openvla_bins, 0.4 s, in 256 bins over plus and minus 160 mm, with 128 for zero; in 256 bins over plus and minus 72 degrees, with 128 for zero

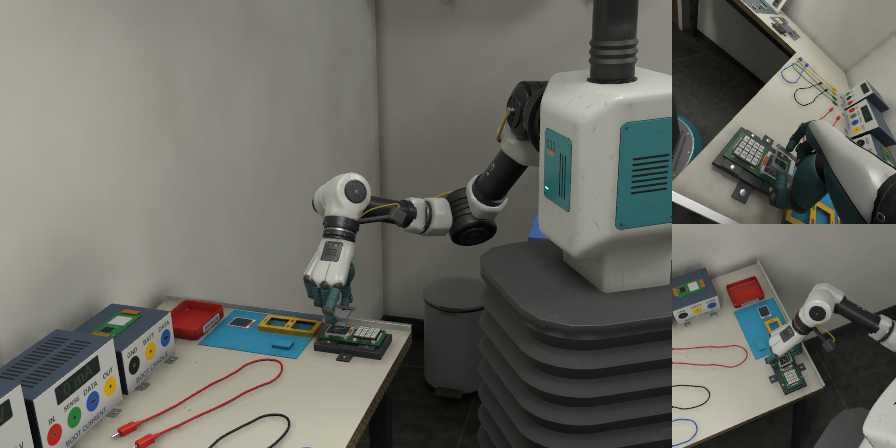R 6 166 1386, 5 94 35, -35 34 -87, 20, tips 17 24 104, 16 74 108, 7 45 63, -10 43 56, -22 42 51. Base. Camera 1545, -5 -94 -34

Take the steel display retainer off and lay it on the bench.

107 144 95 128 128 128 14 129 127 129 129 128 128 128 128 128 128 128 128 128 128 128 128 128 128
